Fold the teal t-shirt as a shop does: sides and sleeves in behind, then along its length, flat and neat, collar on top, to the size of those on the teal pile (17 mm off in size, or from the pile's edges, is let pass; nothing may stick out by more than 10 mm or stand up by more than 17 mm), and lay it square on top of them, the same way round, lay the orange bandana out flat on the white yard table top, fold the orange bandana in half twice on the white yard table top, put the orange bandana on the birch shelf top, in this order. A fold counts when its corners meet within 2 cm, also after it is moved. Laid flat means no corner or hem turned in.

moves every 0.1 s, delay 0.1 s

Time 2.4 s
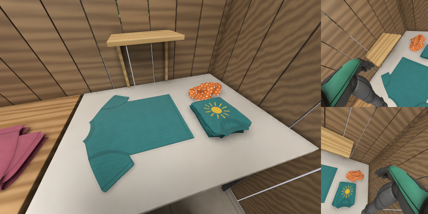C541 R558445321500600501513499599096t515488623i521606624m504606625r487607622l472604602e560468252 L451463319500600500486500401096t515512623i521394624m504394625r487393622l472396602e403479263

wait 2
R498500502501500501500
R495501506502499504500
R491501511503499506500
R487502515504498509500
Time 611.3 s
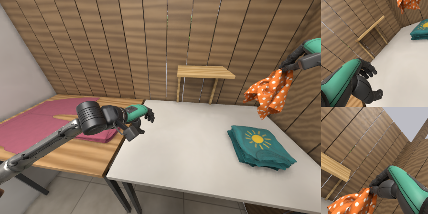C533 R604518343520567572518426564000t515542626i522552626m505551626r487547621l472549609e609572245 L483571330519594529448534421044t515483624i521424626m504424625r487423622l472421609e390567266

hold
hold
hold
hold
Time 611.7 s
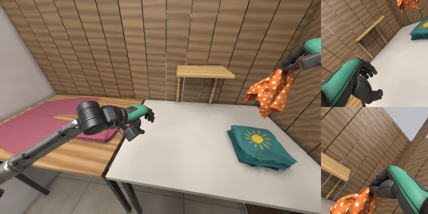C533 R605518343520567571518426564000t515542626i522552626m505551626r487547621l472549609e608572245 L483571330519594528448534421044t515483624i521424626m504424625r487423622l472421609e389567265

hold
hold
R500496499 L500496500
R499488498e497491501 L500488499e503495498
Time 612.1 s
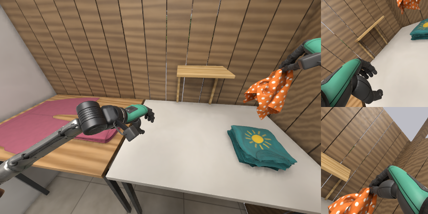C533 R604518343520567571518426564000t515542626i522552626m505551626r487547621l472549609e608572245 L483571330519594528448534421044t515483624i521424626m504424625r487423622l472421609e389567265

R499478498501500500500e495482500 L500479499501500500500e505487496
R500470498e494475500 L500471499e505481495
R500471498e495474501 L499472498e505481497
R499476500e495476500 L500475499e505482497
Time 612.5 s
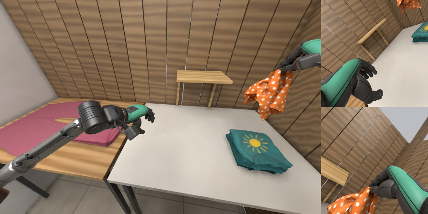C532 R605517345520566572518425564000t515542626i522552626m505551626r487547621l472549609e607572247 L484570333519594529448535422044t515483624i521424626m504424625r487423622l472421609e391569267

R500479502e495478499 L500479501e504482496
R500484502499500500500e494481497 L500483502e504483495
R500490501e494486496 L500490501499500500500e503486493
R500498501 Le502494495
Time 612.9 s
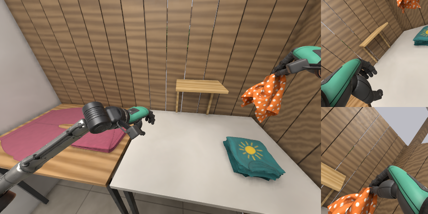C530 R605518348520567572518425564000t515542626i522552626m505551626r487547621l472549609e606574251 L484571336519594529448535422044t515483624i521424626m504424625r487423622l472421609e394572269

hold
hold
hold
L500499500
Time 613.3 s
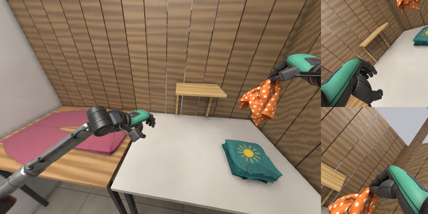C530 R606521350520567572518426564000t515542626i522552626m505551626r487547621l472549609e605575251 L484574337519594528448534421044t515483624i521424626m504424625r487423622l472421609e394574269

hold
hold
hold
hold
